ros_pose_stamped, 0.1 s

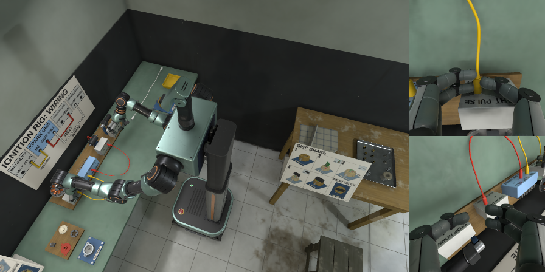R 585 -59 134, 20 50 -84, 26 80 54, 23, tips 0 -20 130, 12 20 131, -12 20 130. L 617 344 46, -1 0 -100, 9 100 0, 5, tips 0 13 129, 12 -8 130, -12 -10 130. Base. Camera -229 529 1433, 18 -49 -85, -94 -33 -1
right_pose: {position: {x: 0.5846, y: -0.0588, z: 0.1335}, orientation: {x: 0.154, y: 0.947, z: 0.274, w: 0.058}}
right_gripper: {position: 0.0228}
right_thumb: {thumb_x: 0.0000, thumb_y: -0.0203, thumb_z: 0.1298}
right_index: {index_x: 0.0115, index_y: 0.0197, index_z: 0.1307}
right_middle: {middle_x: -0.0115, middle_y: 0.0196, middle_z: 0.1304}
left_pose: {position: {x: 0.6166, y: 0.3439, z: 0.0463}, orientation: {x: -0.044, y: -0.999, z: -0.001, w: 0.004}}
left_gripper: {position: 0.0050}
left_thumb: {thumb_x: 0.0000, thumb_y: 0.0127, thumb_z: 0.1286}
left_index: {index_x: 0.0115, index_y: -0.0084, index_z: 0.1300}
left_middle: {middle_x: -0.0115, middle_y: -0.0103, middle_z: 0.1304}
base: {forward: 0.0000, left: 0.0000, turn_left: 0.000}

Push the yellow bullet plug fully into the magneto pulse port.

right_pose: {position: {x: 0.5862, y: -0.0593, z: 0.1328}, orientation: {x: 0.155, y: 0.947, z: 0.274, w: 0.058}}
right_gripper: {position: 0.0226}
right_thumb: {thumb_x: 0.0000, thumb_y: -0.0207, thumb_z: 0.1294}
right_index: {index_x: 0.0115, index_y: 0.0193, index_z: 0.1308}
right_middle: {middle_x: -0.0115, middle_y: 0.0203, middle_z: 0.1306}
left_pose: {position: {x: 0.6276, y: 0.3437, z: 0.0484}, orientation: {x: -0.045, y: -0.999, z: -0.002, w: 0.000}}
left_gripper: {position: 0.0000}
left_thumb: {thumb_x: 0.0000, thumb_y: 0.0024, thumb_z: 0.1222}
left_index: {index_x: 0.0115, index_y: 0.0004, index_z: 0.1253}
left_middle: {middle_x: -0.0115, middle_y: -0.0009, middle_z: 0.1254}
base: {forward: 0.0001, left: 0.0000, turn_left: -0.001}
